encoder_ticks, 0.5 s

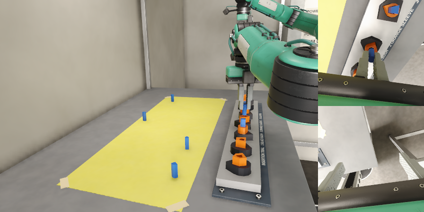R joints 115 65 -88 112 -71 108 -129, 480 -345 267, 0 0 -100, 0 -100 0, 110. L joints 76 63 -69 137 92 -100 2, 389 255 95, 0 0 -100, -94 -33 1, 10. Torso joints 569. Base. Camera 309 1012 326, 43 -86 -29, -90 -43 -5
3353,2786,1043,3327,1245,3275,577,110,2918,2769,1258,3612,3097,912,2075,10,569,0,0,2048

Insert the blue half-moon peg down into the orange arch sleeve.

3353,2786,1043,3327,1245,3275,577,110,2893,2772,1244,3612,3065,928,2064,0,569,0,0,2048
